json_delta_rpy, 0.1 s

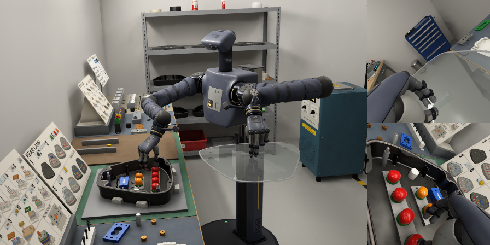R 553 132 76, 0 0 -100, 96 28 0, 35, tips 15 22 125, 24 72 125, 6 72 125, -10 40 66, -21 39 59. L 332 573 233, 9 16 -98, -49 -85 -19, 7, tips 17 -36 124, 23 -58 125, 7 -57 125, -10 -43 56, -22 -42 51. Base. Camera 1133 1552 734, -45 -84 -29, -88 48 -4

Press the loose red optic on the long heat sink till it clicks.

{"right": {"position": {"x": 0.3, "y": 0.2, "z": -5.9}}, "left": {"grip": 0.00}}
